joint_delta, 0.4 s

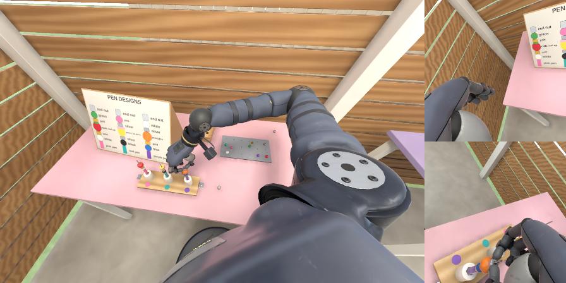R joints 71 53 -84 127 80 -56 -9, 379 -92 140, -2 -6 -100, 17 98 -6, 1, tips 18 34 106, 19 57 109, 6 44 67, -10 41 59, -22 41 54. L joints 102 76 -60 116 87 -98 38, 445 354 442, 0 0 -100, -100 0 0, 96, tips 15 12 123, 21 -106 124, 4 -106 125, -13 -107 122, -28 -104 102. Torso joints 721. Base. Head -34 52. Camera 113 -42 625, 51 -35 -79, -56 -83 0

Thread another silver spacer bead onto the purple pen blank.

R498499499499496502500499t500503499i500497498m500500500r500500501l500500500 B500500500
